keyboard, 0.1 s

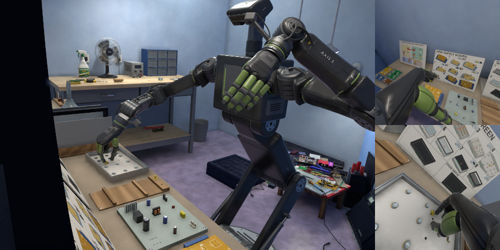R -305 483 1079, -3 100 4, -78 0 -63, 8, tips 15 30 125, 15 64 126, 6 43 73, -10 41 66, -22 39 59. L 114 126 684, -53 84 15, 25 -1 97, 96, tips 15 12 123, 21 -106 124, 4 -106 125, -13 -107 122, -28 -104 102. Base. Camera 513, 1 29 96, 100 -5 0

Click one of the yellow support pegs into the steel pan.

R> r2 middle 0 1 1
